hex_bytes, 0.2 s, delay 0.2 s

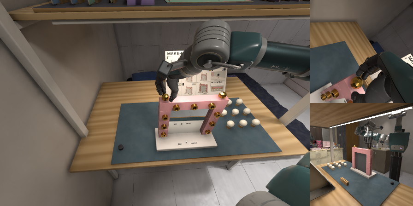R 40 293 336, 1 100 0, -57 0 82, 32, tips 14 23 124, 23 70 126, 6 70 125, -10 40 66, -22 39 59. Base. Head -17 45. Camera 592, 0 71 71, 100 0 0

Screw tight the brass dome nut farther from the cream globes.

8038028007F88047D0A97800800800800800800800800800800800800800800800800800800800800
